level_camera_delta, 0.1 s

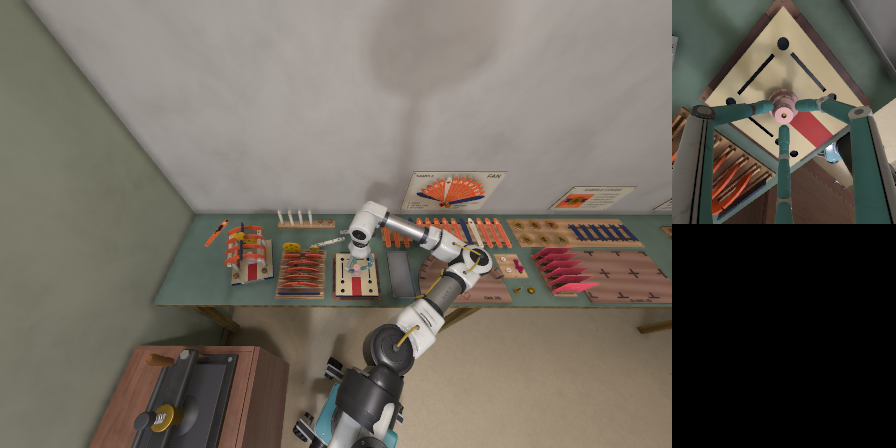R 88 889 431, 0 100 -1, 26 -1 -97, 33, tips 0 -22 199, 20 12 199, -20 11 199. Base. Head -59 53. Camera 963, 0 80 60, 100 0 0

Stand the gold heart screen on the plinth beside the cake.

R489478503500502500493t500504501i497498501m504497501 B500500500 E501500
